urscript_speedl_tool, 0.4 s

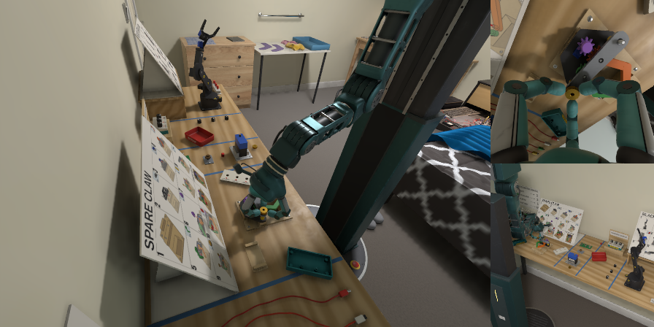R 75 508 397, 0 100 0, 88 0 47, 25, tips 0 -21 136, 18 10 136, -18 11 136. Base. Camera 565, 3 64 77, 100 -5 0

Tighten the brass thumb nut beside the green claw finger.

speedl(in_tool([-0.001, 0.000, 0.005, 0.00, 0.00, 0.00]), a=5)
rq_move(227)
set_thumb([0.000, 0.013, 0.000])
set_index([-0.009, -0.006, 0.000])
set_middle([0.009, -0.004, 0.001])
set_base([0.000, 0.000, 0.000])
